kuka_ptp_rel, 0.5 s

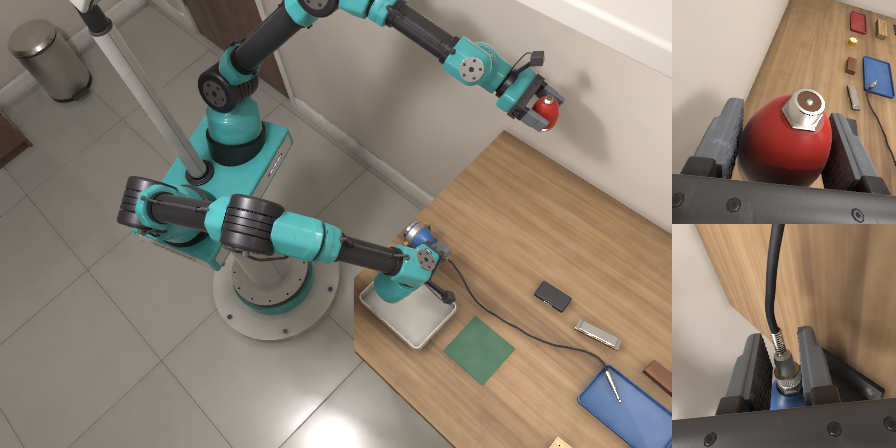R joints -7 57 79 57 37 -21, 728 -8 62, 26 78 -57, -21 -53 -82, 24. L joints -3 39 73 21 1 137, 871 279 328, 92 -18 -35, -20 -98 -1, 60. Camera 952 -580 1396, -33 36 -87, 89 42 -16

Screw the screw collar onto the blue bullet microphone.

R: PTP_REL {A1 1.96, A2 0.82, A3 -0.24, A4 7.84, A5 3.54, A6 -8.15}
R: GRIP(0.1)
L: GRIP(50.3)
